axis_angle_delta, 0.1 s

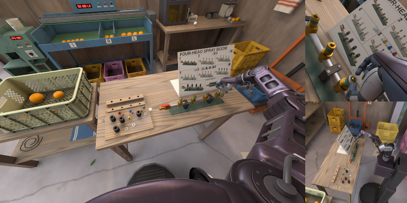R 509 -516 96, 0 0 -100, 87 49 0, 11, tips 15 22 91, 14 55 92, 6 37 57, -8 35 50, -18 34 46. Base. Head -9 52. Camera 125 -16 568, 61 -10 -79, -16 -99 0

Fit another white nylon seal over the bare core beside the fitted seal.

position: -0.1 0.9 1.6; rotation: 0.07 0.01 1.00 0.3; gripper: 1.5; thumb: 0.0 -0.2 0.0; index: -0.1 0.5 0.0; middle: 0.0 0.0 0.4; ring: 0.0 0.0 0.1; little: 0.0 0.0 0.1
base: 0.0 0.0 0.0
